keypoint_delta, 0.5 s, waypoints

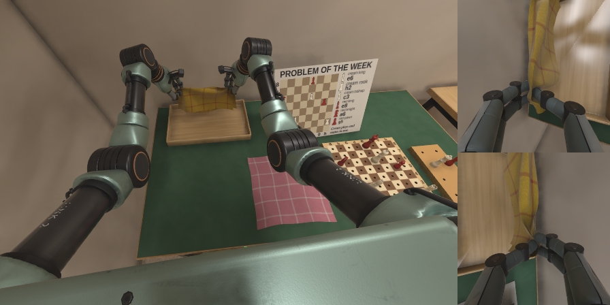R 3 495 640, -34 85 41, -11 -47 88, 0, tips 0 -3 143, 12 9 146, -12 10 145. L -202 496 612, 23 85 48, 10 46 -88, 0, tips 0 6 143, 12 -8 145, -12 -8 146. Base. Head -9 57. Camera 670, 0 84 54, 100 0 0

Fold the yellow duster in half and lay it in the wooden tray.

R501550496498498502498498502t500510495i500489496m500493497 L498548503502498503502498503t500492496i500509496m500510496
